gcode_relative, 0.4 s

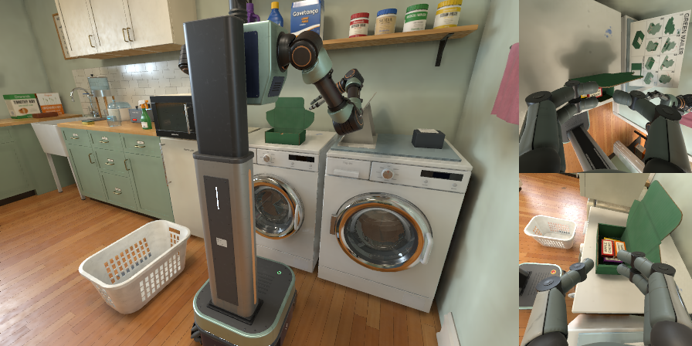R 524 -171 1076, 13 83 -54, 97 0 24, 33, tips 0 -26 146, 12 24 146, -12 24 146. L 687 151 1179, 19 -61 -77, -12 -79 60, 18, tips 0 18 131, 12 -17 132, -12 -17 132. Base. Camera -800 -468 1195, 85 40 -35, 42 -91 -3

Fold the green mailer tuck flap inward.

T1 G91 G1 X0.0 Y0.0 Z0.0 A0.0 B0.0 C0.0 S32.7
T2 G91 G1 X0.0 Y0.0 Z0.0 A0.0 B0.0 C0.0 S126.1
T2 M100 (thumb) 0.0 48.0 10.4
T2 M100 (index) 0.0 -48.8 9.6
T2 M100 (middle) 0.0 -48.7 9.6
